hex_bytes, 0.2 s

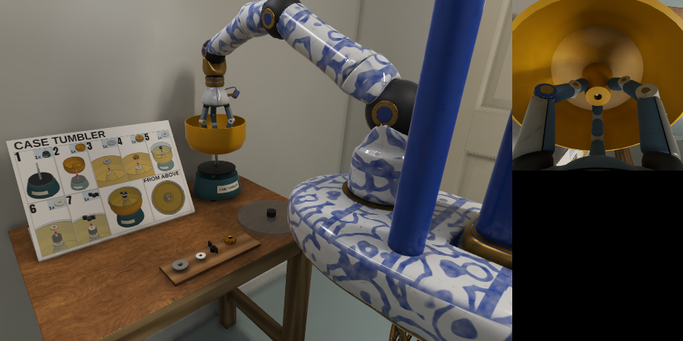R -125 289 1085, 1 100 0, 27 0 -96, 35, tips 0 -24 145, 22 13 145, -23 13 146. Base. Camera 510, 1 36 93, 100 -3 0

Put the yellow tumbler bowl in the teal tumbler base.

7FA802948800800800DB6800800800800800800800800800800800800
